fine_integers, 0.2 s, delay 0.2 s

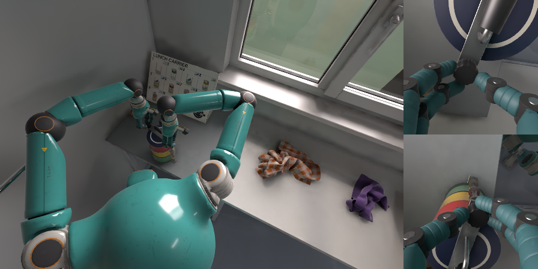R 312 -181 211, -1 1 -100, -71 70 1, 12, tips 0 -10 144, 12 13 148, -12 25 149. L 446 -99 210, 0 -2 -100, -70 71 -2, 14, tips 0 13 145, 12 -23 149, -12 -14 148. Base. Camera -151 -88 997, 47 -24 -85, -41 -91 4
31223,-18137,21062,12049,-28886,-168,1232,0,-1026,14398,1151,1319,14813,-1151,2513,14896,44629,-9885,20969,11866,-29070,269,1404,0,1282,14451,1151,-2269,14947,-1152,-1396,14815,0,0,0

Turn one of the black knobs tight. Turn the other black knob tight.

31517,-17930,21039,11913,-29017,-93,6,0,-1379,14717,1051,830,14669,-1152,380,14238,44270,-9967,20973,11633,-29064,164,9,0,267,14106,1252,-498,14435,-1251,-1094,14714,11,11,2
